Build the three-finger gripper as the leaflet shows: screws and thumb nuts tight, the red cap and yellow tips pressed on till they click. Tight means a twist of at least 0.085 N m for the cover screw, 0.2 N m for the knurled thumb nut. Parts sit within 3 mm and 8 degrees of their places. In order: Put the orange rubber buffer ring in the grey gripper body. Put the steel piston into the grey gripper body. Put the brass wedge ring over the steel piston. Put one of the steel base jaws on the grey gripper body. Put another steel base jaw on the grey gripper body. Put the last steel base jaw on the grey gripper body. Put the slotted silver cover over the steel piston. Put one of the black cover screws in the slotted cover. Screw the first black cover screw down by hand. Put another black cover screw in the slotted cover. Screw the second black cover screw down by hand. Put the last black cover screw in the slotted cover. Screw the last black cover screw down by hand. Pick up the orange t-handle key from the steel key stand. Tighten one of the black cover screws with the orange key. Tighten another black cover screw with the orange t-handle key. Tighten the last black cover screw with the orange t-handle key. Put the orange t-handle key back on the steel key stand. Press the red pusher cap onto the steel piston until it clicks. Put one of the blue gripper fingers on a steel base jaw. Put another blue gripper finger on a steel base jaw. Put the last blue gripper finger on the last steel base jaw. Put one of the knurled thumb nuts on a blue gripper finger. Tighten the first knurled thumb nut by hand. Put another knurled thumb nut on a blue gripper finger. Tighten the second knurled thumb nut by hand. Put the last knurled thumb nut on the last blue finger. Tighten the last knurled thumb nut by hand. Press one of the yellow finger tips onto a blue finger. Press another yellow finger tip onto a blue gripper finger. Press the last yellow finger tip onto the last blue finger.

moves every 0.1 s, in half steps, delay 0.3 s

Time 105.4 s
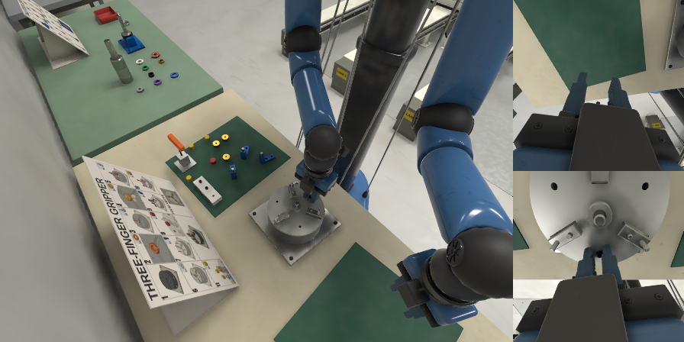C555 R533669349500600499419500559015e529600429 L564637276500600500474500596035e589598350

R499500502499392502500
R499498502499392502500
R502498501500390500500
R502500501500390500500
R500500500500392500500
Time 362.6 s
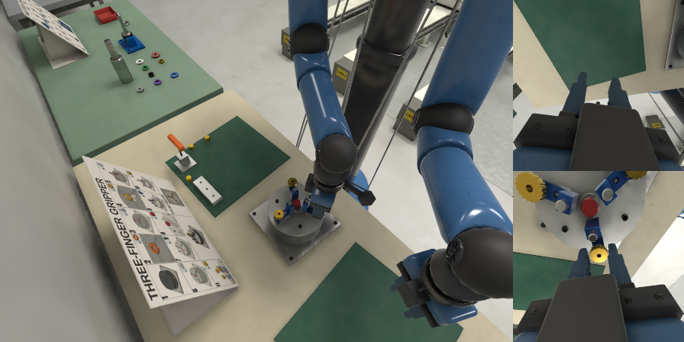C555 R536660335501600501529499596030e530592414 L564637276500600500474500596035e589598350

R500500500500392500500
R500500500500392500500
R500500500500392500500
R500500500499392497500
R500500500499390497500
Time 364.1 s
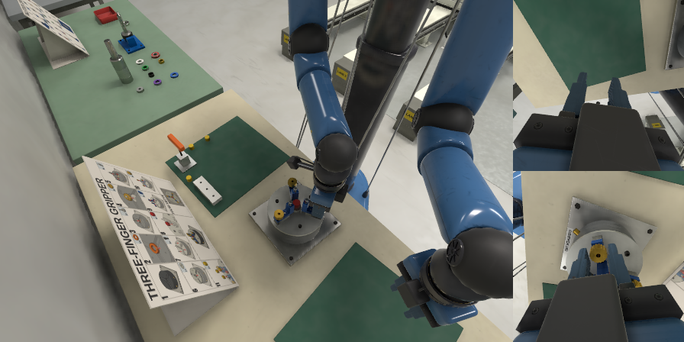C555 R536660335500600500479500402030e530592414 L564637276500600500474500596035e589598350

R502500501500392500500
R500498500500392500500
R499498502500392500500
R499500502498400499500
R500500500498438499500
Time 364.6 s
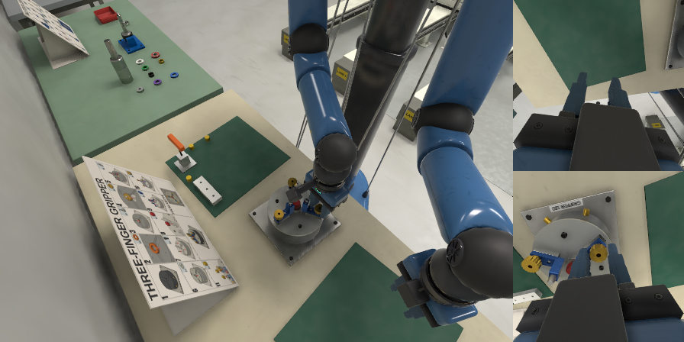C555 R536660335501600500567499426030e530592414 L564637276500600500474500596035e589598350

R500500500500478500500
hold
R500500500500500500486
hold
hold
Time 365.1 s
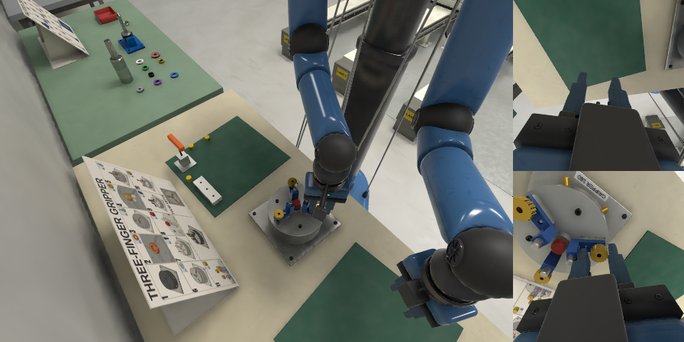C555 R536660335501600500599499486030e530592414 L564637276500600500474500596035e589598350

hold
hold
R499500502
R499500502500508500500
R499500502500548500500
R499500502502588501500
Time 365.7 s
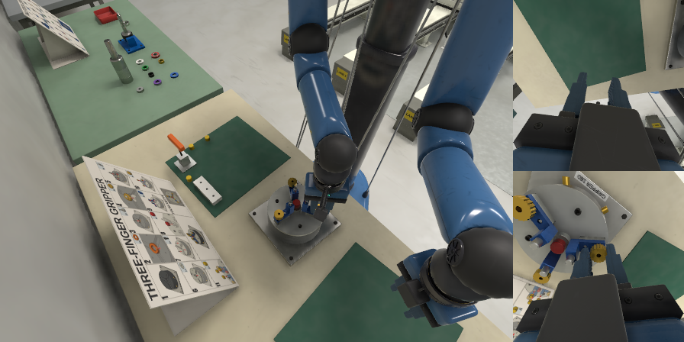C555 R536660335501600500599499486024e530592414 L564637276500600500474500596035e589598350

R499500502502604501500
R500500500500608500500
R500500500502608501500
R500500500502608501500
R499500502500608500500
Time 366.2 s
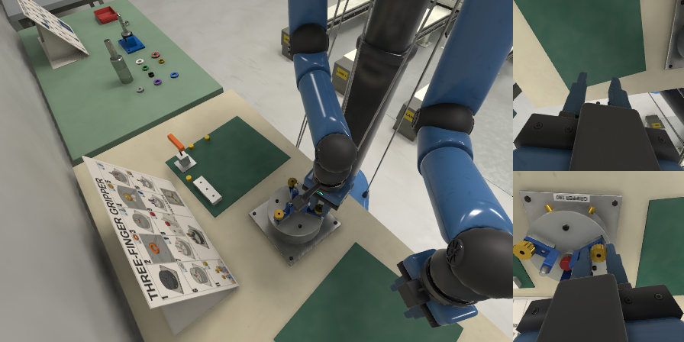C555 R536660335501600500569499428024e530592414 L564637276500600500474500596035e589598350

R499500502500608500500
R500500500502610501500
R500500500502610501500
R500500500500608500500
R500500500500608500500
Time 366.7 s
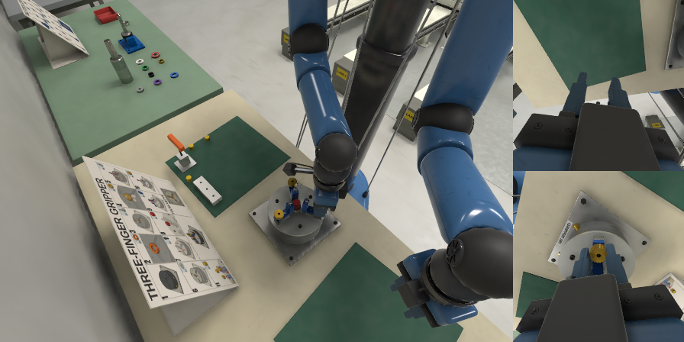C555 R536660335500600499473499404024e530592415 L564637276500600500474500596035e589598350

R500500500502608501500
R499500502503608499500
R499500502500608500500
R499500502500608500500
R499500502500610500500
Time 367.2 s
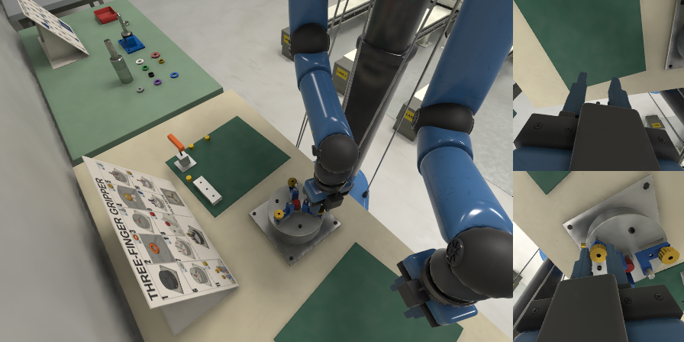C555 R536660335500600500403500475024e530592414 L564637276500600500474500596035e589598350

R499500502500610500500
R500500500500608500500
R500500500501608498500
R499500502501608498500
R499500502502608501500
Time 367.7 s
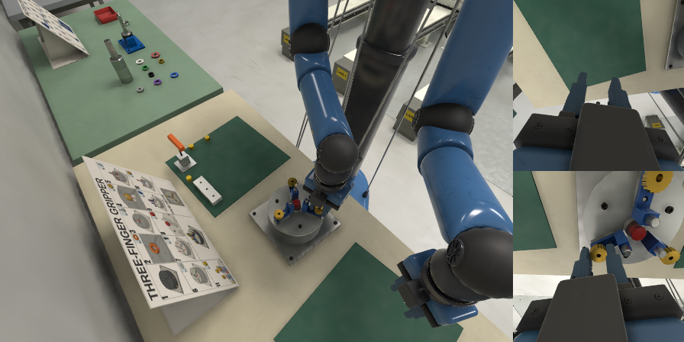C555 R536660335500600500430499571024e530592414 L564637276500600500474500596035e589598350

R499500502502610501500
R499500502502610501500
R499500502502608501500
R499500502500608500500
R499500502500608500500
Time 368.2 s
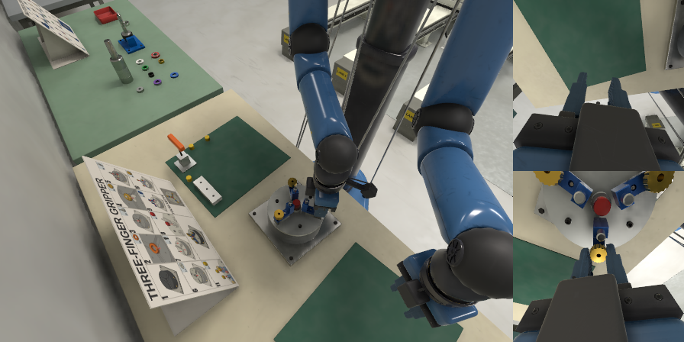C555 R537660335501600501526499596024e530592414 L564637276500600500474500596035e589598350

R499500502502600501500
R499500502502562501500
R499498502502522501500
hold
hold
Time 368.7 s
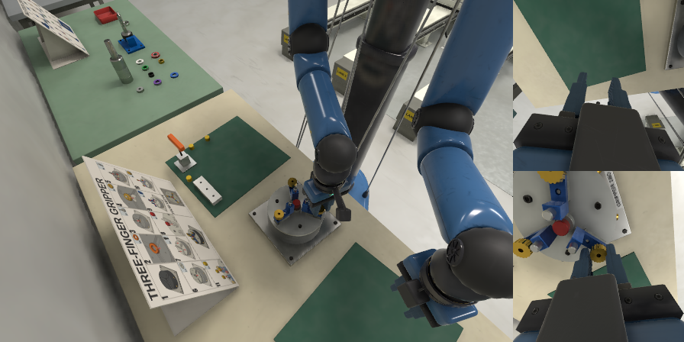C555 R536660335501600500595499531024e530592414 L564637276500600500474500596035e589598350

R499498502500498500515
R499498502500498500506
hold
hold
hold
hold
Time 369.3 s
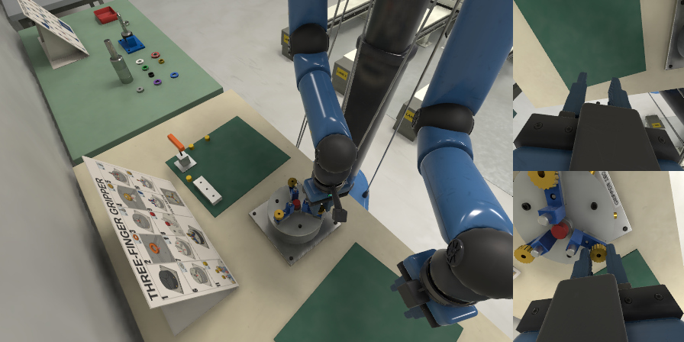C555 R536660335501600500595499530024e530592414 L564637276500600500474500596035e589598350

R501500498500492500500
R501500498500454500500
R500500500500414500500
R499500502500396500500
R499500502498392499500
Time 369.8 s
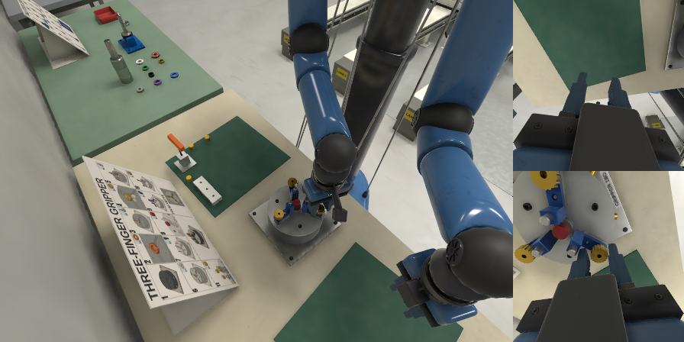C555 R536660335501600501593499537030e530592414 L564637276500600500474500596035e589598350

R502498501498392499500
R500498500500392500500
R500498500500392500500
R500500500501392498500
R500500500501390498500
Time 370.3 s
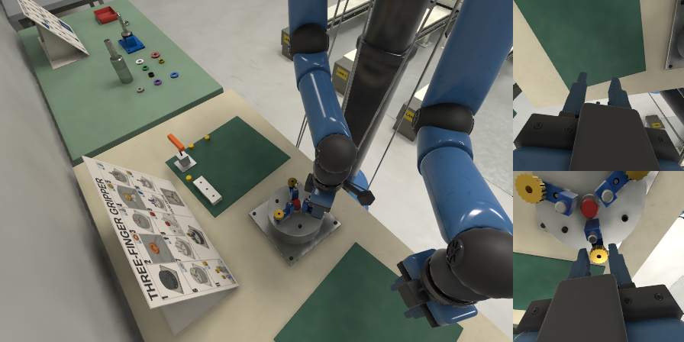C555 R536660335500600501519499598030e530592414 L564637276500600500474500596035e589598350

R500500500498392499500
R499500502498392499500
R499500502500392500500
R500498500500392500500
R501498498500392500500
